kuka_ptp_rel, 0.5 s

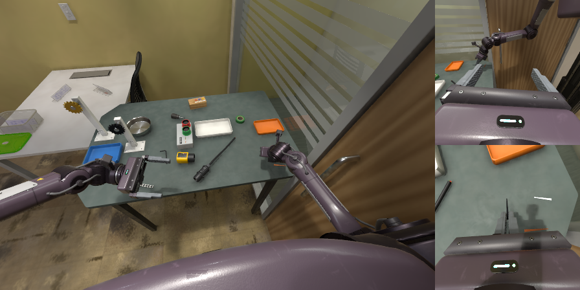R joints 0 30 -6 89 -19 -52 -128, 558 -370 57, 55 -18 -82, -30 -95 0, 5. L joints 72 63 -109 96 -9 66 -139, 406 112 263, -24 -97 -8, -97 24 -9, 110. Torso joints 944. Base. Head -11 52. Camera 130 -15 748, 60 -12 -79, -20 -98 0

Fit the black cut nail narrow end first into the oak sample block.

R: PTP_REL {A1 4.32, A2 -5.06, A3 8.32, A4 8.24, A5 -14.85, A6 -11.68, A7 2.44}
R: GRIP(0.1)
L: PTP_REL {A1 -0.01, A2 -0.05, A3 0.03, A4 -0.05, A5 0.00, A6 0.00, A7 0.05}
